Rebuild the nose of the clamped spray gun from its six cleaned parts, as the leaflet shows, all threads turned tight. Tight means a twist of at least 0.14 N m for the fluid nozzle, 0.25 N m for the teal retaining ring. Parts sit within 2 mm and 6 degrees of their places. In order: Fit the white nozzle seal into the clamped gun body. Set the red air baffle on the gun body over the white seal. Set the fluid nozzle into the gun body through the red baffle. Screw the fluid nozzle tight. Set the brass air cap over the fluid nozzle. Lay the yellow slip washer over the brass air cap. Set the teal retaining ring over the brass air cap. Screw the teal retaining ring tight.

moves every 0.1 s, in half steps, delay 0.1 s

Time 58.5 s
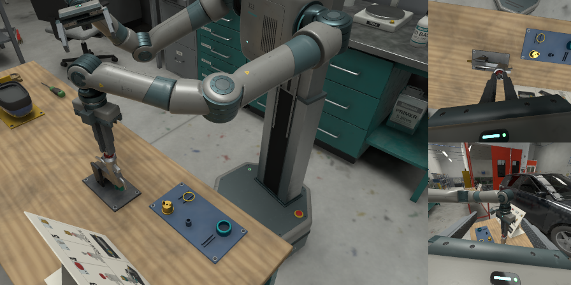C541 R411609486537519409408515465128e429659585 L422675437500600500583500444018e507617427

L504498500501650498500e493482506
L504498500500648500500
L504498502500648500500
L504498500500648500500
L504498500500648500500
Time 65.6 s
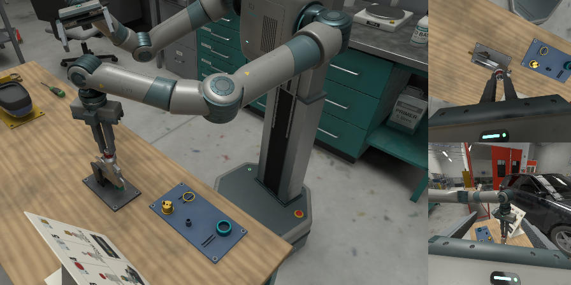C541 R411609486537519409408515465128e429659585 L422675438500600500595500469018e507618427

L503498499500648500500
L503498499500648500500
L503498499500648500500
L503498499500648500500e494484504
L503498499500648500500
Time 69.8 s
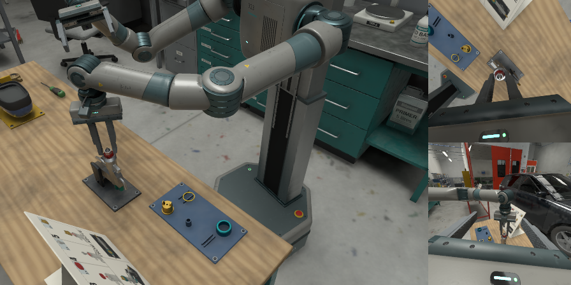C541 R411609486537519409408515465128e429659584 L422675438500600500404500471030e507613426

L504500500500352500500e494508508
L504498500500352500500
L504498502500352500500
L504498502500352500500
L504498500500352500500e492504508
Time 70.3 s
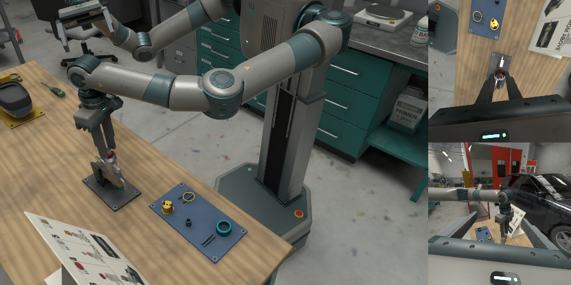C541 R411609486537519409408515465128e429659585 L422675438500600500473500404030e507614426

L503498499500352500500
L503498499500352500500
L504498500500352500500
L504498502500352500500
L504498500500352500500
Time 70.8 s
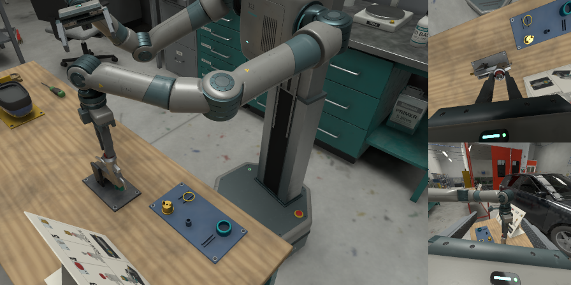C541 R411609486537519409408515465128e429659585 L422675437500600500567500426030e507616426

L504498502500352500500e493510510
L504498500499352502500
L504498502500352500500
L504498500500358500500
L503498499500396500500
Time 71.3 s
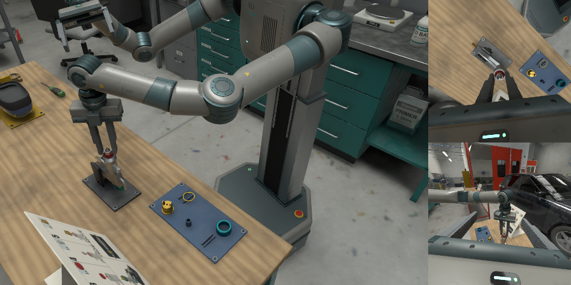C541 R411609486537519409408515465128e429659585 L422675438500600500599500517030e507618427

L503498499500440500500
hold
hold
hold
L504498500499500502483
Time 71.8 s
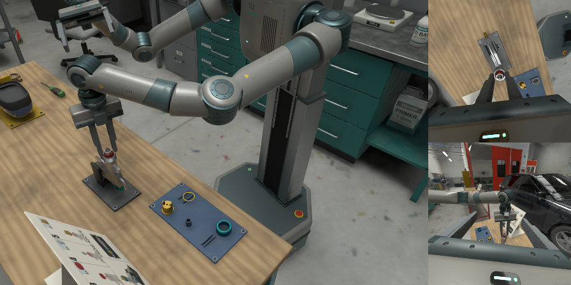C541 R411609486537519409408515465128e429659585 L422675437500600500586500551030e506620428

hold
hold
L504498500500500500500
L504498500500506500500
L504498500500544500500e495486502
L504498500500588500500
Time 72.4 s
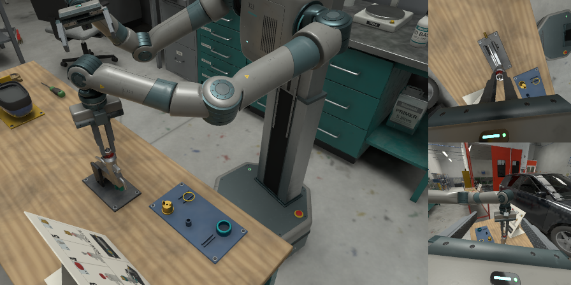C541 R411609486537519409408515465128e429659585 L422675438500600500587500549018e506620428

L504498500500624500500
L504498500500640500500
L504498500500646500500
L504498500500648500500
L504498500500648500500e494486504
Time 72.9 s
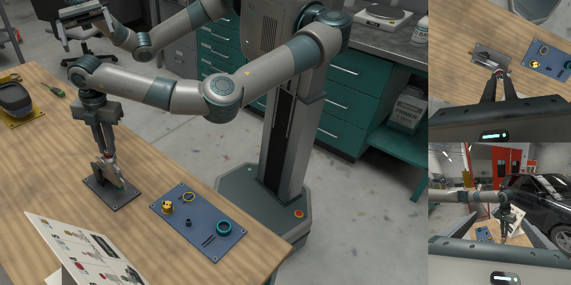C541 R411609486537519409408515465128e429659585 L422675438500600500595500469018e507618427

L504498500500648500500
L504498500500648500500
L504498500500648500500
L504498500500648500500e491484505
L504498500500648500500
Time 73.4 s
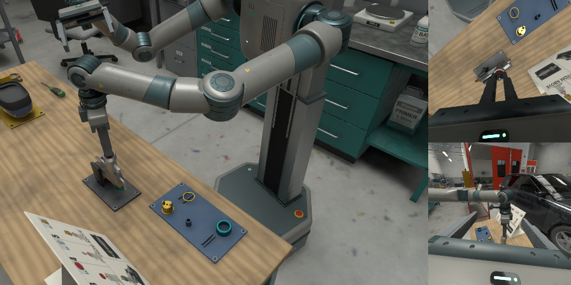C541 R411609486537519409408515465128e429659585 L422675437500600500524500403018e507616426

L504498500500648500500
L504498500500648500500
L504498502500648500500
L504498502500648500500e493488506
L504498502500648500500
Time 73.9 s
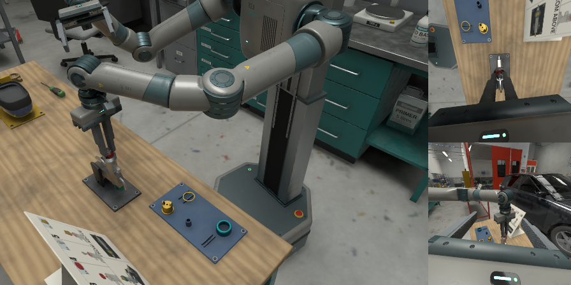C541 R411609486537519409408515465128e429659585 L422675437500600500431500428018e507614426

L504498502500648500500
L504498502500650500500
L504498502500650500500
L504498502500650500500e495494507
L504498502500648500500
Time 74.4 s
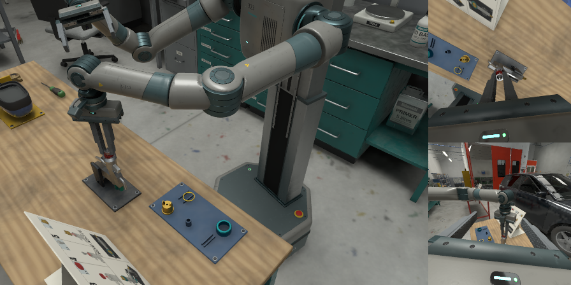C541 R411609486537519409408515465128e429659584 L422675437500600500402500520018e507612425

L504498502500648500500
L504498500500648500500
L504498500500648500500e496492505
L504498500500642500500
L504498500500604500500
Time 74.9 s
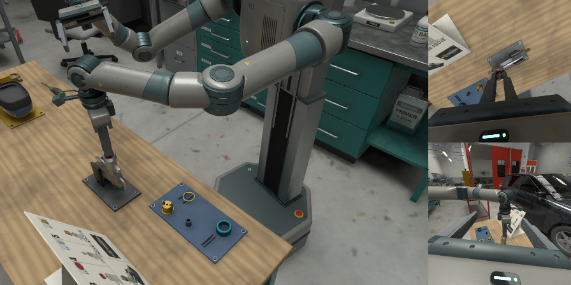C541 R411609486537519409408515465128e429659585 L422675437500600500464500593018e507611425

L504498500500560500500
hold
hold
hold
hold
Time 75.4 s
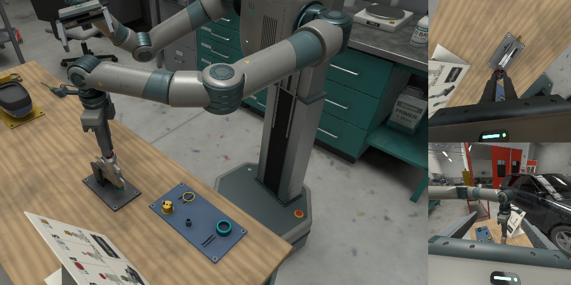C541 R411609486537519409408515465128e429659585 L422675437500600500499500600018e507610425

L504498500500500500512
hold
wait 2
L504498502500494500500
L504498502500456500500
L504498502500412500500
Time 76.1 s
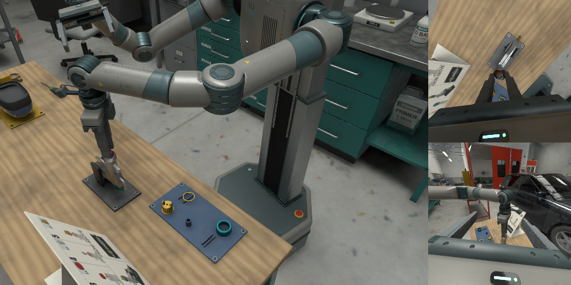C541 R411609486537519409408515465128e429659585 L422675437500600500499500600030e507610425

L503498499500376500500
L503498499499360502500e495506507
L503498499499354502500
L504498500499354502500
L504498500500352500500e494504508
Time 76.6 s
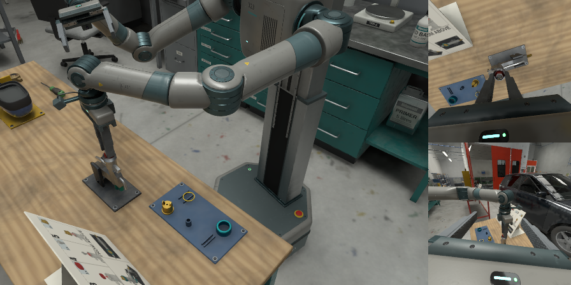C541 R411609486537519409408515465128e429659585 L422675438500600500431500573030e507611425

L504498500500352500500
L504498500500352500500
L504498500500352500500
L504498500500352500500e494506508
L504498500500352500500
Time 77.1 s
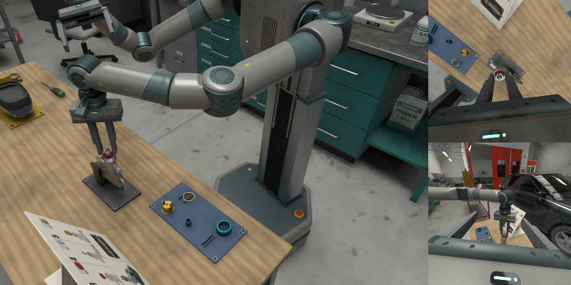C541 R411609486537519409408515465128e429659585 L422675437500600500402500481030e507612426

L503498499500352500500
L504498502500352500500
L504498502500352500500
L504498502500352500500e493510510
L504496500500352500500
